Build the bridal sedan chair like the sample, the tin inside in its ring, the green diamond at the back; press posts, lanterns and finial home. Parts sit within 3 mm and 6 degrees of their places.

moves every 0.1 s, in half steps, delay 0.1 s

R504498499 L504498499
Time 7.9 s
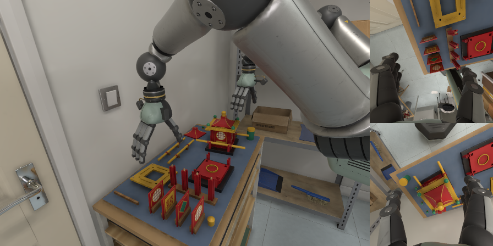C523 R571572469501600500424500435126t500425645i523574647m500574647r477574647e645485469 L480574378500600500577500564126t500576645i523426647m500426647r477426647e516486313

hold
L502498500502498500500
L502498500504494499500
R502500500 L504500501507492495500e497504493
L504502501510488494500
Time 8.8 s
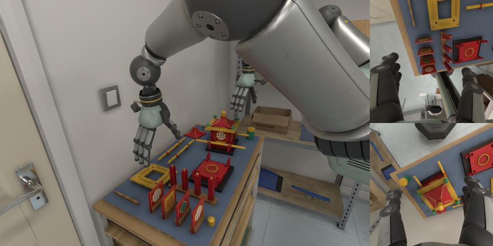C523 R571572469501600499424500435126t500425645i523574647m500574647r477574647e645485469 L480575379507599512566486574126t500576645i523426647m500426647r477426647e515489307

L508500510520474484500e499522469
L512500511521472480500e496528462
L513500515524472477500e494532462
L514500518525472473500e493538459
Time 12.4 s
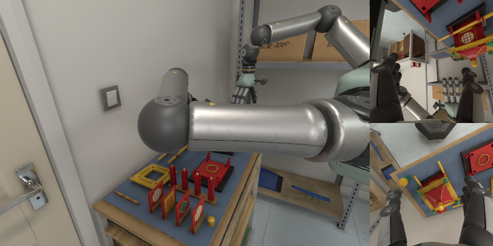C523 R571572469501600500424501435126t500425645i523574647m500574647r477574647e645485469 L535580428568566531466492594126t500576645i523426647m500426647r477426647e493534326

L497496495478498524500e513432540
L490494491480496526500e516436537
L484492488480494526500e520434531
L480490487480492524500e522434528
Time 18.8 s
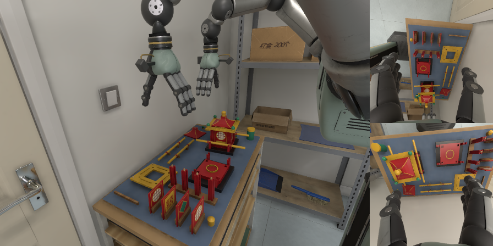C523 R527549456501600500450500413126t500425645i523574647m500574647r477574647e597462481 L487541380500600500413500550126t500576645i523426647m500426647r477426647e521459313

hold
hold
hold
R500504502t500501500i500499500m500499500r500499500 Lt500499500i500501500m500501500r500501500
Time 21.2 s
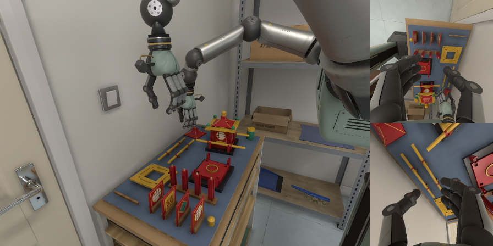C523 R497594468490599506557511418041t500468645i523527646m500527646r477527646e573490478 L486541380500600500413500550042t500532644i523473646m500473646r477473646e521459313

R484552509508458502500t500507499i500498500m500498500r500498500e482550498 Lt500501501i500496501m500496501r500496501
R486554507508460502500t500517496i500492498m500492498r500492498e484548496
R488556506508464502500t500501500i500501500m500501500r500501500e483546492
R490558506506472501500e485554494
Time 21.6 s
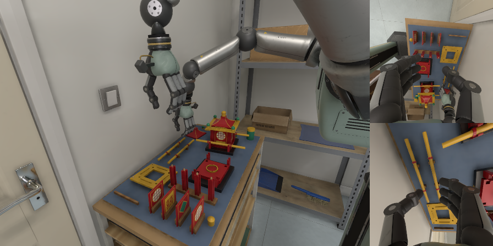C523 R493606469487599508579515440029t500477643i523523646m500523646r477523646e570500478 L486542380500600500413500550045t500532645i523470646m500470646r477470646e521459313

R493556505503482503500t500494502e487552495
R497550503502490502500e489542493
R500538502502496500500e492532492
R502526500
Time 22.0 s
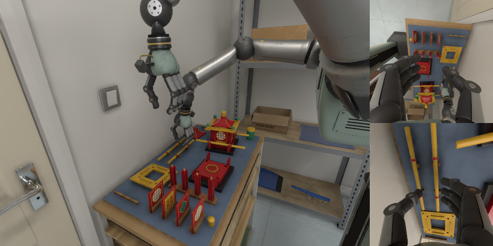C523 R491618470486599509585517451038t500472645i523527646m500527646r477527646e567510477 L486541380500600500413500550046t500532645i523470647m500470647r477470647e521459313

R502518498
R502506500500500502500
hold
hold
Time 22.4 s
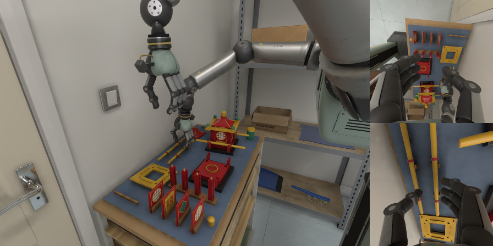C523 R491622470485599509585517451038t500471645i523527646m500527646r477527646e566513476 L486541380500600500413500550046t500532645i523470647m500470647r477470647e521459313

R502498500
R502500500t500501500i500499500m500499500r500499500
R504512499t500505500i500496500m500496500r500496500
R509524498
R511534498t500505500i500496500m500496500r500496500
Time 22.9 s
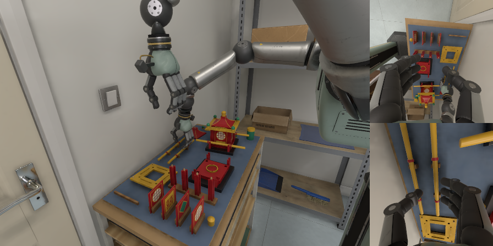C523 R491623470485599509585517451036t500472645i523526646m500526646r477526646e566514477 L486541380500600500413500550046t500532645i523470647m500470647r477470647e521459313

R508538500t500505500i500496500m500496500r500496500
R506536499t500505500i500496500m500496500r500496500
R504526501500500500500t500505500i500496500m500496500r500496500
R504512501t500505500i500496500m500496500r500496500
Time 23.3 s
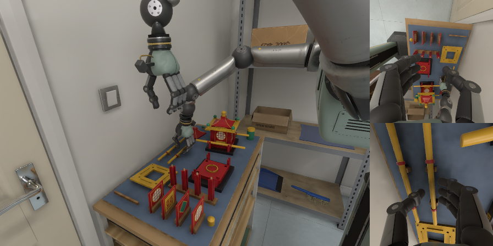C523 R492631470485599509585517451025t500478645i523521646m500521646r477521646e566519476 L486541380500600500413500550046t500532645i523470647m500470647r477470647e521459313

R502502500t500504500i500496500m500496500r500496500
Rt500504500i500496500m500496500r500496500
Rt500504500i500496500m500496500r500496500
Rt500504500i500496500m500496500r500496500
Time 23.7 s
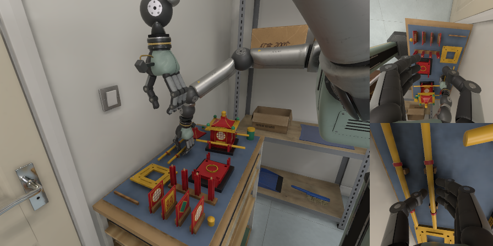C523 R492633470486599509585517451016t500483645i523517646m500517646r477517646e566521475 L486541380500600500413500550046t500532645i523470647m500470647r477470647e521459313

Rt500504500i500496500m500496500r500496500
Rt500504500i500496500m500496500r500496500
Rt500499500i500495500m500495500r500495500
Rt500504498i500499499m500499499r500499499
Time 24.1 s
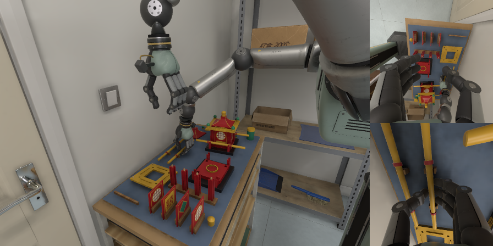C523 R492633470486599509585517451010t500486645i523513647m500513647r477513647e566521475 L486541380500600500413500550046t500532645i523470647m500470647r477470647e521459313

Rt500510495i500497498m500497498r500497498
Rt500517493i500494497m500494497r500494497
Rt500516493i500493497m500493497r500493497
hold
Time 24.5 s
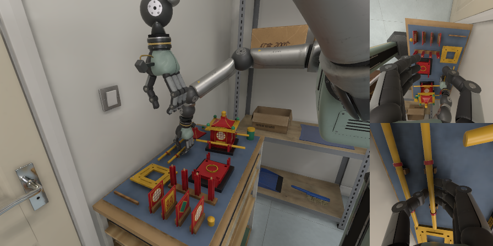C523 R492633470486599509585517451008t500487644i523512646m500513646r477513646e566521475 L486541380500600500413500550046t500532645i523470647m500470647r477470647e521459313

Rt500514494i500492497m500492497r500492497
hold
hold
R506496501
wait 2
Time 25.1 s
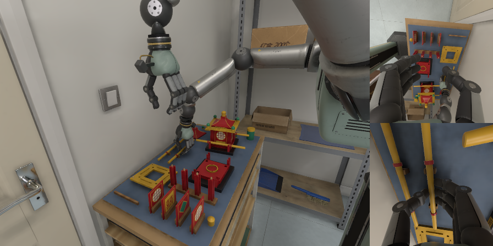C523 R493633470486599509585517451007t500488644i523512646m500512646r477512646e566520476 L486541380500600500413500550046t500532645i523470647m500470647r477470647e521459313

hold
R504482499
R505464497
R510448482500496498500
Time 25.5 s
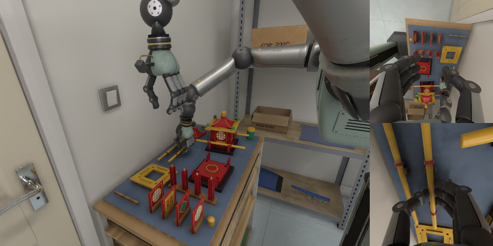C523 R493630470485599509585517451007t500488644i523512646m500512646r477512646e566519476 L486541380500600500413500550046t500532645i523470647m500470647r477470647e521459313

R520440459500486498500
R526442442499468496500
R530456431499452494500
R529468427499442494500e497458485
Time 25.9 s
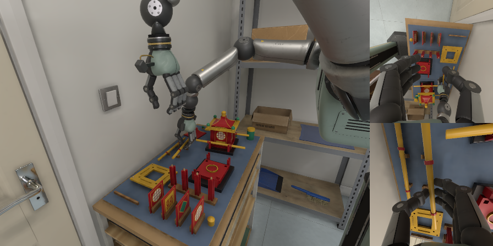C523 R497619460486599506593515466007t500488644i523512646m500512646r477512646e568510478 L486541380500600500413500550046t500532645i523470647m500470647r477470647e521459313

R529476429499436496500
R529482429497436495500
R531486427497436497500
R531486427498436500500
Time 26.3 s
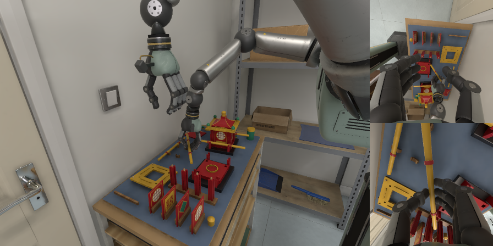C523 R502614444488599499599512513007t500488644i523512646m500512646r477512646e567501475 L486542380500600500413500550046t500532645i523470647m500470647r477470647e521459313

R531488427498436500500
R531492427496436501500
R532496425495436503500
R532500425495436503500e488488471
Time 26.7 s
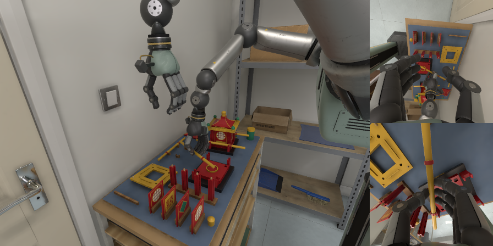C523 R509612428490599491581513557007t500488644i523512646m500512646r477512646e567497471 L486541380500600500413500550046t500532645i523470647m500470647r477470647e521459313

R532504425497440503500e487488466
R530512425497456503500e485498466
R529520429497472503500e482514469
R521526454498486502500e485522478
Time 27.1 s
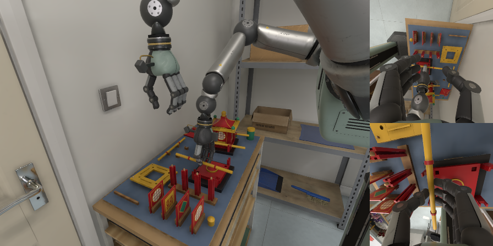C523 R515614411492599485552516584007t500488644i523512646m500512646r477512646e564494464 L486542380500600500413500550046t500532645i523470647m500470647r477470647e521459313

R511526480
R505516495
hold
hold
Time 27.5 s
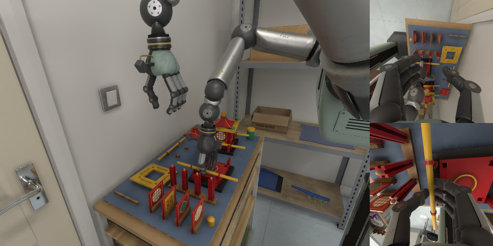C523 R517618406492598484549517585007t500488644i523512646m500512646r477512646e562498461 L486541380500600500413500550046t500532645i523470647m500470647r477470647e521459313

hold
R502504500
R502510500502500502500
R504514501
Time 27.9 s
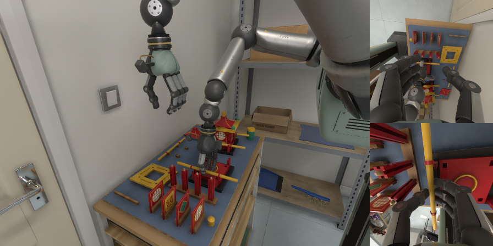C523 R517619406492598484549517585007t500488644i523512646m500512646r477512646e562498461 L486541380500600500413500550046t500532645i523470647m500470647r477470647e521459313

R504512501
R502512500
R502512500
R504510501
